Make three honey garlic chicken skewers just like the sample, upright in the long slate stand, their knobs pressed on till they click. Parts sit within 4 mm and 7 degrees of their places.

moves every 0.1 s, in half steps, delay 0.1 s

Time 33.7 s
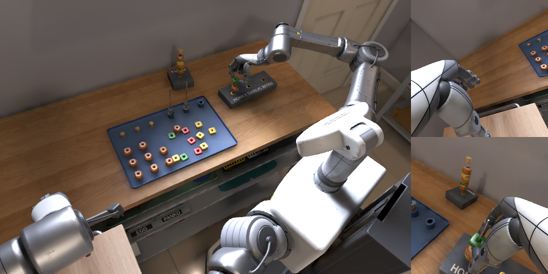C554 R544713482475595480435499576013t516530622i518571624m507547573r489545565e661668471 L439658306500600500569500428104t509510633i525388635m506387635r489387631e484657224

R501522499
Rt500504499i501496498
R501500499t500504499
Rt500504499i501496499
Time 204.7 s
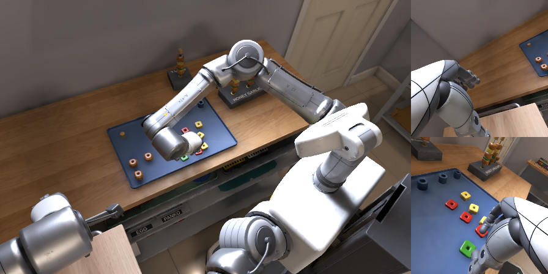C554 R495726401489599511571500570020t516525622i517576624m507547580r489544571e538641427 L438658306500600500569500428104t509510633i525388635m506387635r489387631e484657224

R503498500
hold
R503508500500502500500
R500528503500508500500
R498544504500510500500
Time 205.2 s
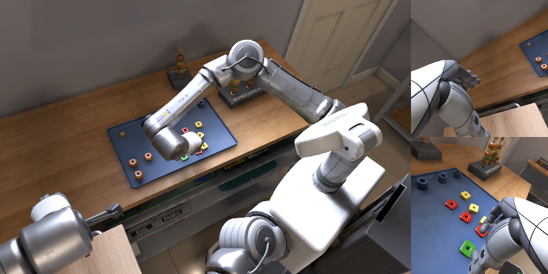C554 R495727401489599511572500570020t516525622i517576624m507547580r489544571e538642427 L438658306500600500569500427104t509510633i525388635m506387635r489387631e484657224

R497548506501508501500
R498538504501504501500
R501522501
R503510500
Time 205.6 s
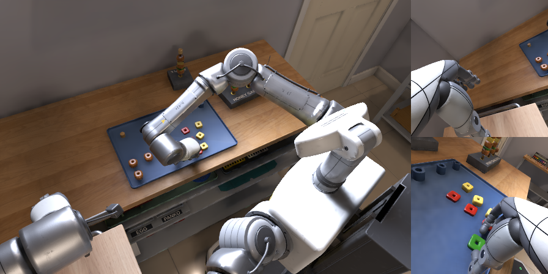C554 R494736402490599512576500565020t516525622i517576624m507547580r489544571e535649427 L438658306500600500569500428104t509510633i525388635m506387635r489387631e484657224

R503504500500500500500
Ri500501500
hold
hold
Rt500503501i500497501
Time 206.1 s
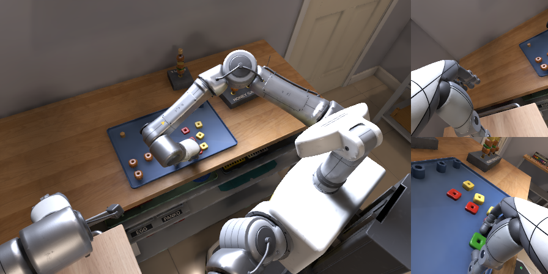C554 R494737402490599512576500565020t516525622i517576623m507547580r489544571e535650427 L438658306500600500569500427104t509510633i525388635m506387635r489387631e484657224

Rt500504501i500496501
Rt501504501
Rt501505500i501495500
Rt501505500i501495500
Rt500501500i500499500
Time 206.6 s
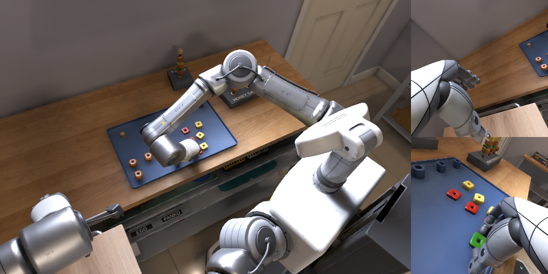C554 R494737402490599512576500565014t516529622i518572623m507547580r489544571e535650427 L439658306500600500569500427104t509510633i525388635m506387635r489387631e484657224

Rt500503499i500498499m500500498r500500499
Rm500500496r500500497
R501500499i500497500
R501498499m500500497r500500497
R503486500m500500497r500500497
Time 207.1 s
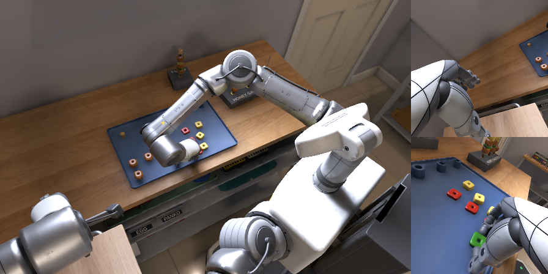C554 R494738402490599512576500565013t516530622i518571623m507547577r489544569e535650427 L438658306500600500569500427104t509510633i525388635m506387635r489387631e484657224

R503466500
R510446508500498500500t500503500m500500498r500501498
R524434521500492500500e528444516
R542434538500484500500e544420522
